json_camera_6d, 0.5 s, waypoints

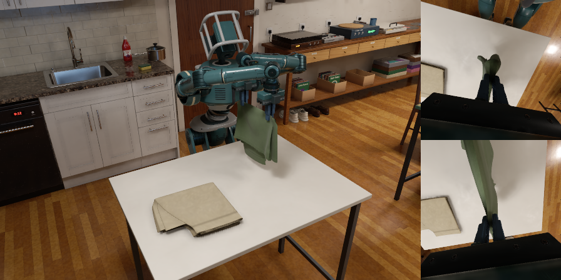R 256 -99 1465, 2 88 48, 88 -25 41, 9. L 161 -180 1624, 5 88 47, 89 -26 39, 9. Base. Camera 1722, -3 -88 -47
{"right": {"position": [0.256, -0.099, 1.465], "rotation": [-0.475, -0.410, 0.779, 0.880, -0.246, 0.407], "gripper": 0.009}, "left": {"position": [0.161, -0.180, 1.624], "rotation": [-0.461, -0.402, 0.791, 0.886, -0.256, 0.386], "gripper": 0.009}, "base": [0.000, 0.000, 0.000]}

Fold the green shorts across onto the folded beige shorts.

{"right": {"position": [0.256, -0.099, 1.464], "rotation": [-0.473, -0.407, 0.782, 0.881, -0.245, 0.405], "gripper": 0.006}, "left": {"position": [0.160, -0.180, 1.625], "rotation": [-0.460, -0.406, 0.790, 0.887, -0.255, 0.386], "gripper": 0.005}, "base": [0.000, 0.000, 0.000]}
